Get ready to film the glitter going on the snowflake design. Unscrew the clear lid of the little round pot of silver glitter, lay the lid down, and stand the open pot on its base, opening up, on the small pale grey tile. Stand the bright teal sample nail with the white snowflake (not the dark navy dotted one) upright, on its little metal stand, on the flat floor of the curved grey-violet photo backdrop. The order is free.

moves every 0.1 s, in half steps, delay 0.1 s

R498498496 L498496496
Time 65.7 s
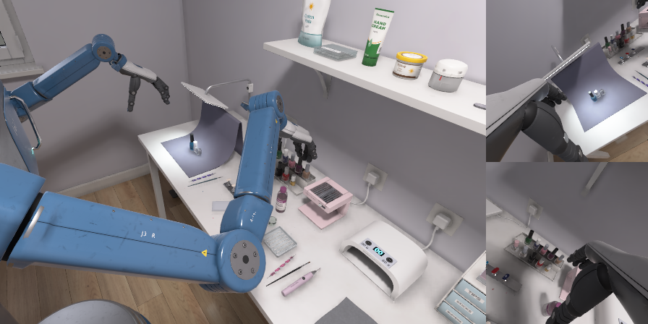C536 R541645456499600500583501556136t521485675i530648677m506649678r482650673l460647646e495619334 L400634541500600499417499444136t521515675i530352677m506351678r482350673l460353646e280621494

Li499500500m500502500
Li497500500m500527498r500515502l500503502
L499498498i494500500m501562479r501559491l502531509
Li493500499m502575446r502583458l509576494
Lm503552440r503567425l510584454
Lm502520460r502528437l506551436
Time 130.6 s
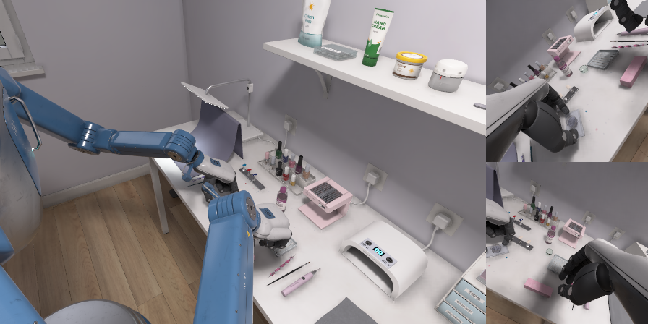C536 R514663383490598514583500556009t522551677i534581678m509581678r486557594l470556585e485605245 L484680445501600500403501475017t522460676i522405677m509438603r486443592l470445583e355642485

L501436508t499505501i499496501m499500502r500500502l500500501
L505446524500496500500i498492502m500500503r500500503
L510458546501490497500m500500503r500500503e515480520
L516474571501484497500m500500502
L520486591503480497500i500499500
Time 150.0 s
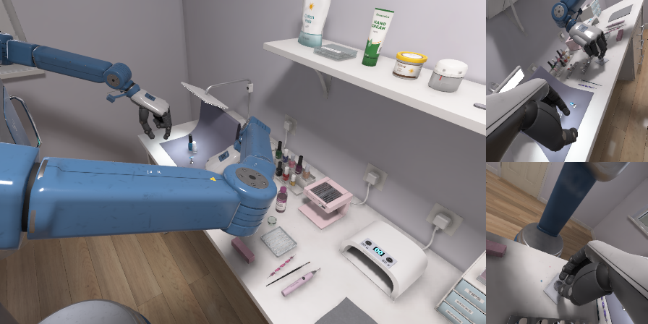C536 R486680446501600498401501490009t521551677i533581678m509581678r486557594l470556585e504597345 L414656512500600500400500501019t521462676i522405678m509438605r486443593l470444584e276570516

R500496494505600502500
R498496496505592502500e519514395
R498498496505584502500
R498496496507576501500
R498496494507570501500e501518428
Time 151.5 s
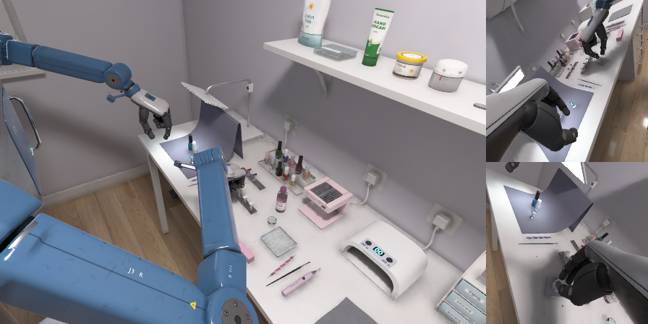C536 R485679445498600501549500587009t522551677i533581678m509581678r486557594l470556585e487633309 L414656512500600500400500501019t521462676i522405678m509438605r486443593l470444584e276570516

R496498502498600496500
R496500500497602497500e424552605
R496498502495598498500
R498496501494574496500e456512594
R496498500494536496500
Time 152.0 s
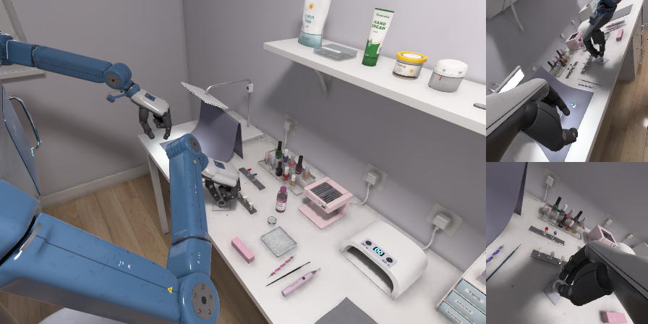C536 R485679446497600502599502517009t522551677i533581678m509581678r486557594l470556585e470646331 L414656512500600500400500501019t521462676i522405678m509438605r486443593l470444584e276570516

R501496497496510495500
hold
hold
R497508499
R499518498
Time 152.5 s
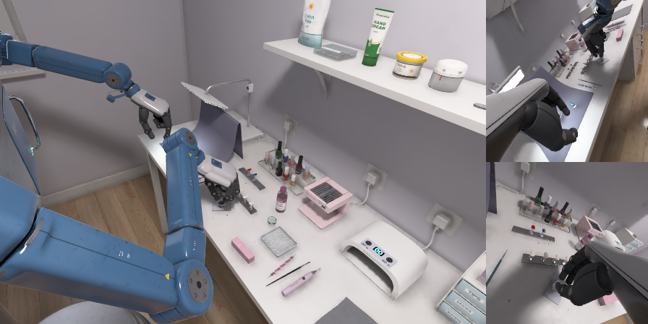C536 R485679445500600500600500508009t522551677i533581678m509581678r486557594l470556585e469645334 L414656512500600500400500501019t521462676i522405678m509438605r486443593l470444584e276570516

R499522498
R501518497
R498516496e500500500
R498522496500494500500e505500491
R498524496500462500500t500501500m500502502e528490458
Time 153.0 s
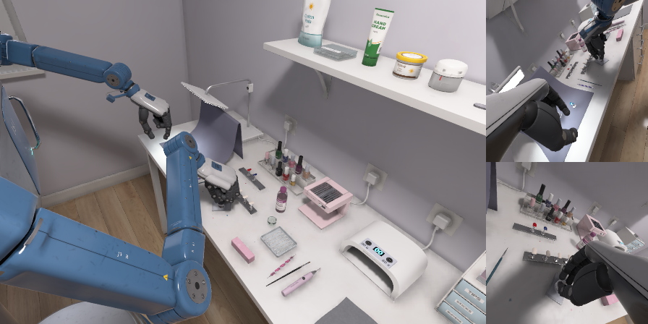C536 R485683446501600500600499508008t522551677i533581678m509580676r486557594l470556585e469645333 L414656512500600500400500501019t521462676i522405678m509438605r486443593l470444584e276571516

R498524494498426501500e554476421
R501522491499408503500m500504503e569464405
R502522490501406502500t498499500m501505504e569454405
R502522490503406501500m501506505e566446412
R502522490503406503500t497499500m501507505e562438425
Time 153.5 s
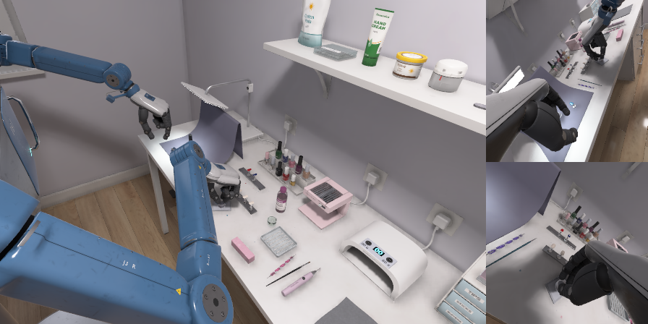C536 R485683446502600498564500577006t523552676i533581678m509577676r486557594l470556585e487634314 L414656512500600500400500501019t521462676i522405678m509438605r486443593l470444584e277571516

R502522490502412504500i501499500m501508505e557438444
R504524490502418504500t496499501m501510506e552438463
R504524490502424506500m501511506
R504524490502430506500t495499501m501512506
R505524491502434506500m501512506e534448508
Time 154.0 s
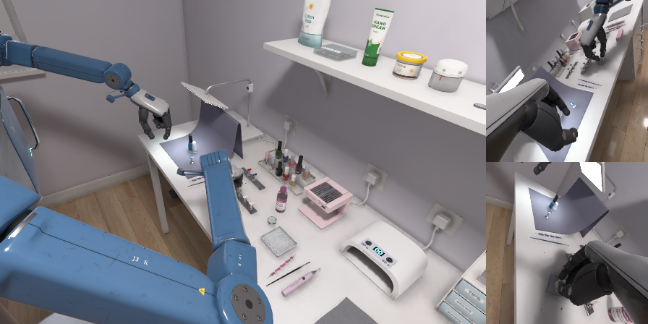C536 R485683446502600499495501600005t523553677i534581678m509577676r486557594l470556585e501616308 L414656512500600500400500501019t521462676i522405678m509438605r486443593l470444584e277571516

R507524491502438504500t494498500m501513506e528452521
R508524492500440504500i499500500m501513507
R508524492499440503500t494497500m501514507
R506524493499438503500i499499499m501515507
R502524495497434503500t497496500
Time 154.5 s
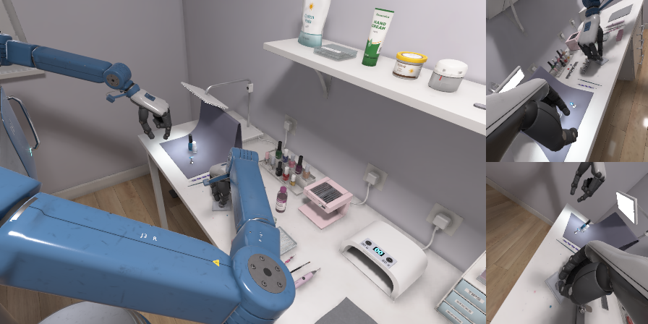C536 R486683446502600501447500585005t520553676i534582678m509578676r486557594l470556585e506607315 L414656512500600500400500501019t521462676i522405678m509438605r486443593l470444584e277571516

R500524494497430503500m501516507
R500524496496422502500t498496501m501517508
R500524496496414500500m501518508
R501524497496408500500t501499501i500499500m501508505e476486620
R499524498493406499500t502504499i500497499m500502502r500501497l500500498e471476629
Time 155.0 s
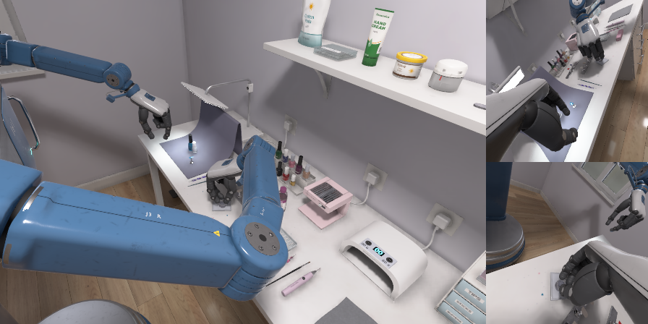C536 R486683446500600503404500529006t520553676i534582678m509578676r486557594l470556585e504604336 L414656512500600500400500501019t521462676i522405678m509438605r486443593l470444584e276571516

R499524498493406499500t502505499m500501501r500500496l501500496e465472629
R499524498495408498500t501504499r500500496l501501496e462470622
R498522496495436498500t500503499r500500496l501501496e469480587
R498522496495472498500r500500496l500501497
R498516496r500501496l500501497
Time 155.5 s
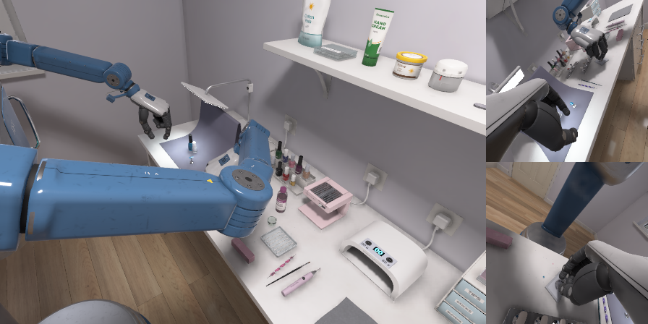C536 R486683446500600502409501459004t523554676i534583678m509576675r486557587l470557579e499597357 L414656512500600500400500501019t521462676i522405678m509438605r486443593l470444584e277571516

R500510494t499504499i499496499m500501501r499501497l500501497
R500506496t499505499r499501497l500501497
R498502496i499496499r499501496l500501497
R498500496t500504499r500501497l500501497
R498500496t500503499i499497499m500501501r500502498
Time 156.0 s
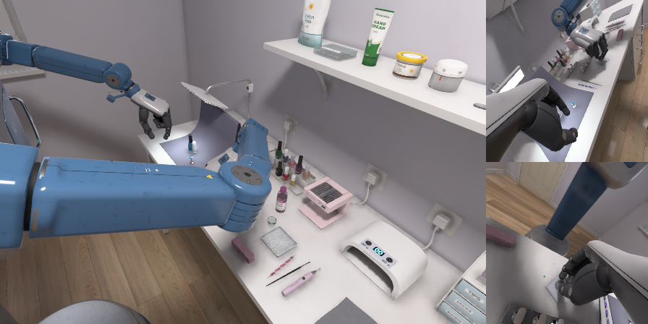C536 R486683446500600500409500459003t521554676i534581678m509577676r486558582l469559574e499597357 L414656512500600500400500501019t521462676i522405678m509438605r486443593l470444584e276570516

Rt500501500m500502502r500502500l501500500
R498500496i500499500r500501502l501499502
Rt500499500r500499503l501499503
Ri500501500m500503501r500499504l501499504
Ri500500501m500504501r500499504l501499504
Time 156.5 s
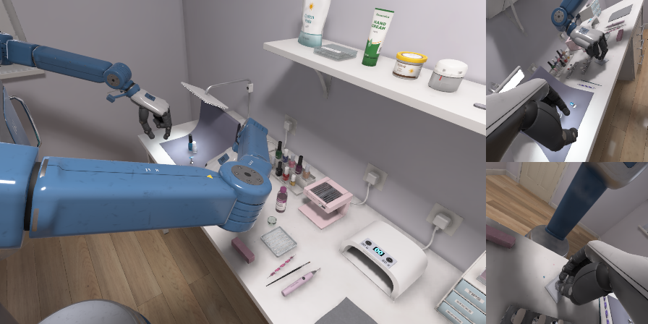C536 R486682446500600500409500459003t521554676i533580677m508576676r486559585l470558577e499597357 L414656512500600500400500501019t521462676i522405678m509438605r486443593l470444584e276570516

Rr500499504l501499504
Rr500499503
Ri500501499
R501500497t500496501i500505500m501506502r500500503l500500502
R500494496t500492501i500509500m501511502l500500502
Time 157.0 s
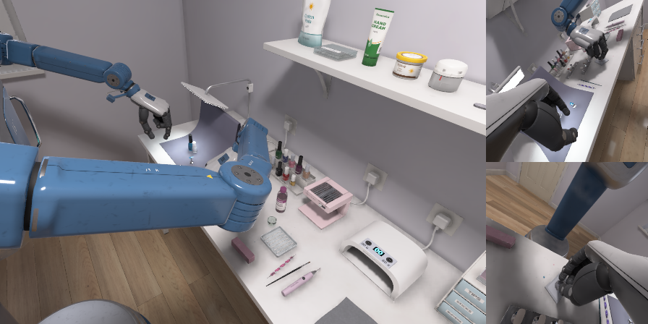C536 R486682446500600500409500459005t521553676i533580678m508579676r486558589l470557581e499597357 L414656512500600500400500501019t521462676i522405678m509438605r486443593l470444584e276570516

R500490496t500489501i500513500m501516502r500500503l500500503
R498490496t500488500i500511500m500517501r500500503l500499502
R499492498t500490500i500509500m500509500r500499502
R499494498m500502500l500499501
Ri500502500
